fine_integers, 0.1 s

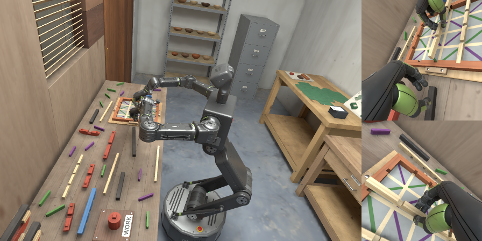R 611 -155 77, 0 -1 -100, 95 30 0, 8, tips 15 35 125, 24 58 126, 6 57 126, -10 43 56, -22 41 51. L 519 49 94, 0 0 -100, -87 50 0, 21, tips 15 -29 124, 24 -65 126, 6 -65 125, -10 -40 66, -22 -39 60. Base. Camera -1 1247 984, 16 -82 -54, -95 -28 14
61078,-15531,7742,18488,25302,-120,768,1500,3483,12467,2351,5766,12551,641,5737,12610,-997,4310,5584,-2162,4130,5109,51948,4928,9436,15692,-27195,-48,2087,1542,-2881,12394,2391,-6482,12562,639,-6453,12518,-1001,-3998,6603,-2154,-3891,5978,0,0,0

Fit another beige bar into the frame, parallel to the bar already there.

61189,-15602,7489,18453,25256,-127,0,1515,4549,12162,2245,5254,12340,550,5173,12357,-1010,4340,5558,-2090,4043,5194,51938,4916,9446,15694,-27201,-51,2077,1538,-2885,12394,2391,-6502,12566,637,-6461,12516,-1007,-3998,6589,-2102,-3887,5942,4,-7,0
